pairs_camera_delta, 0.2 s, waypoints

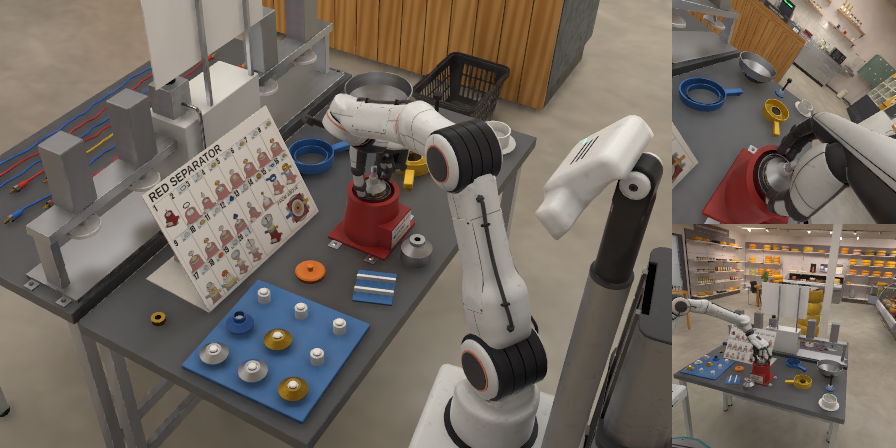R 86 -100 1921, 1 76 65, 57 -54 62, 65, tips 21 23 177, 34 110 178, 9 109 178, -14 59 88, -30 56 80. Base. Camera 2086, 0 -76 -65

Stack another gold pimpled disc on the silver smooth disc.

position x=+0 y=-1 z=-1 grip=+1 thumb thumb_x=+0 thumb_y=+0 thumb_z=+0 index index_x=+0 index_y=+0 index_z=+0 middle middle_x=+0 middle_y=-1 middle_z=+0 ring ring_x=+0 ring_y=+0 ring_z=+3 little little_x=+0 little_y=+0 little_z=+2 | base forward=+0 left=+0 turn_left=+0.0
